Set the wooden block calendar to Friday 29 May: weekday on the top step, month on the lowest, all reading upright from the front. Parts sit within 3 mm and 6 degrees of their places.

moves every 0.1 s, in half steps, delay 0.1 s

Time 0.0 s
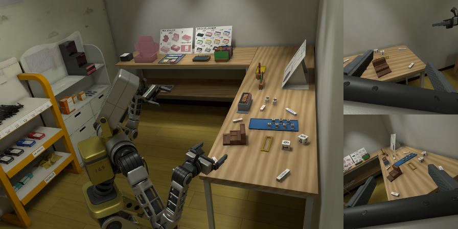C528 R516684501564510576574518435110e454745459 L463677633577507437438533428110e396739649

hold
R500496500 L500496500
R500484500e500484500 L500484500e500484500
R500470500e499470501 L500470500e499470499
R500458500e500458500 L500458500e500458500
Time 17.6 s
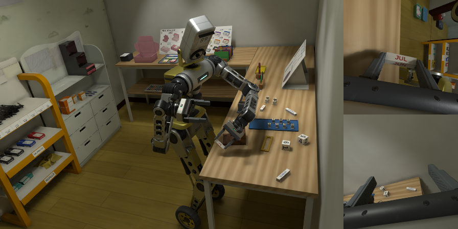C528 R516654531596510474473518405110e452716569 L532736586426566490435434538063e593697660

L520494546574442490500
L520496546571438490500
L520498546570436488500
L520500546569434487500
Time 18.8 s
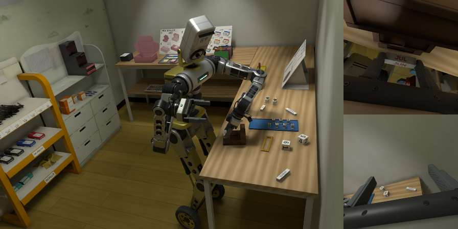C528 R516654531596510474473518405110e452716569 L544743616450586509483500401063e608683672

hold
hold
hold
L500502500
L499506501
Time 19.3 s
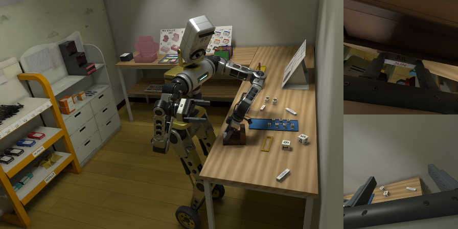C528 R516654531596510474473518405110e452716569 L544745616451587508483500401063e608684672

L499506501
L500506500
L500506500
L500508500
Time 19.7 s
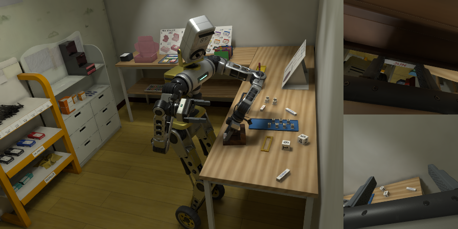C528 R516654531596510474473518405110e452716569 L544747616451587508483500401063e608684672

L500506500
L500506500
hold
hold
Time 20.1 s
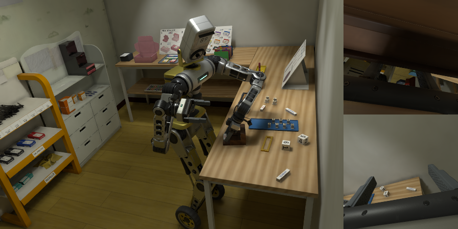C528 R516654531596510474473518405110e452716569 L544748616451587508483500401063e607685672

hold
L500500500500500500510
L500500500500500500504
hold
hold
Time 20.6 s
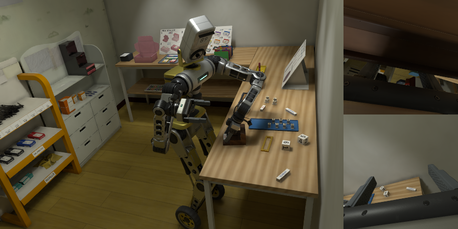C528 R516654531596510474473518405110e452716569 L544748616451587508483500401067e607685672

L503492500
L507478499
L513462496
L517450495
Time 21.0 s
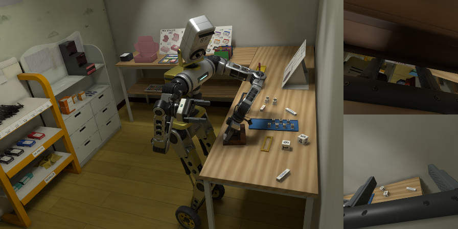C528 R516654531596510474473518405110e452716569 L545745616451587508483500401067e609683672

L530438495496502498500
L547428490492506494500
L569426484484512488500
L589434476474518480500
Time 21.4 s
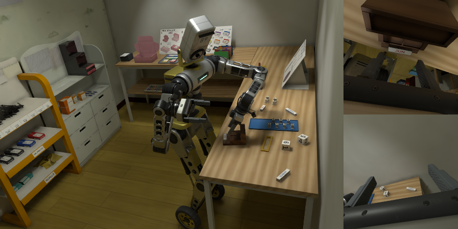C528 R516654531596510474473518405110e452716569 L554730614454589505480496402067e612673675

L608450473469524474500
L618470469466528468500
L623486470469528466500
L625494468469528463500
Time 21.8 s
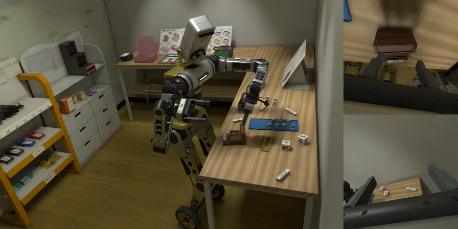C528 R516654531596510474473518405110e452716569 L577721608473596490460479411067e616666682

L626498467471530462500
L628500469474530459500
L628502469478530458500
L628502469480530456500
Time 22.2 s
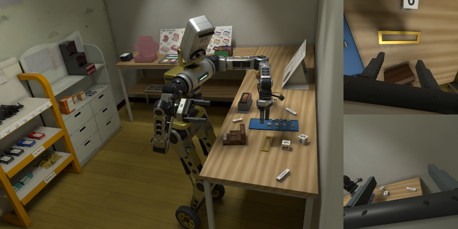C528 R516654531596510474473518405110e452716569 L605720601497597474435478427067e617664687

L625508468482528457500
L623516470484526458500
L612528472486520464500
L595540477491512475500
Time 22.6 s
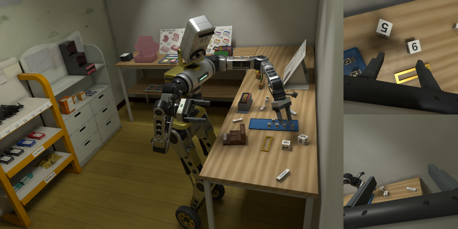C528 R516654531596510474473518405110e452716569 L632723594519590461417493445067e617666687

L566548481495508486500
L538552485
L516542488
hold
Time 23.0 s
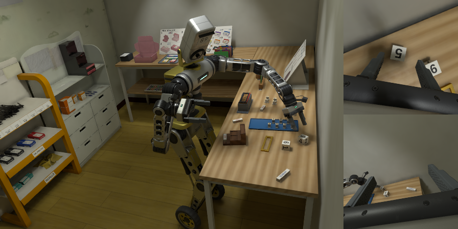C528 R516654531596510474473518405110e452716569 L645733590525587457414500449067e615672683

L499506499
hold
hold
hold
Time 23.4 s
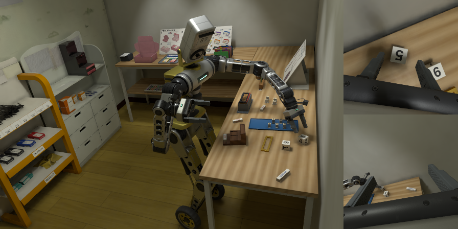C528 R516654531596510474473518405110e452716569 L645734590525587457414500449067e615672682

L504522496
L509544492
L508552490
L508546490501498499500
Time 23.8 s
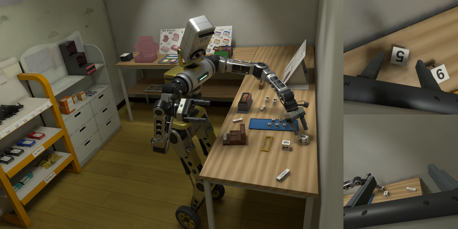C528 R516654531596510474473518405110e452716569 L646740589525587457414499449067e613676679

L505536493
L503526495
L503520497
L502514496
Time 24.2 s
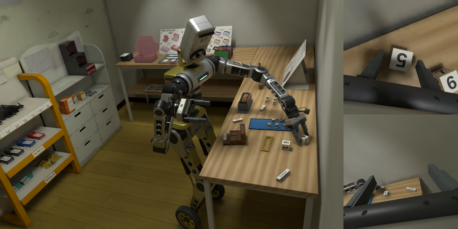C528 R516654531596510474473518405110e452716569 L647747587526587458414500448067e611679676

L500508497
hold
hold
L500500500500500500460
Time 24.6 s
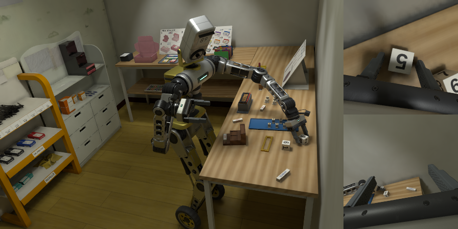C528 R516654531596510474473518405110e452716569 L647749587526587458414500448067e611680675

L501498499500500500460
L500498500500500500460
L500500500
hold
L500500500500500500460
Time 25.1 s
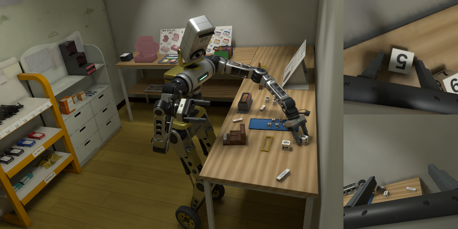C528 R516654531596510474473518405110e452716569 L648749587526587458415500448040e611680675

L500500500500500500490
L500500500500500500490
L500498500500500500490
L499486501
L500470503
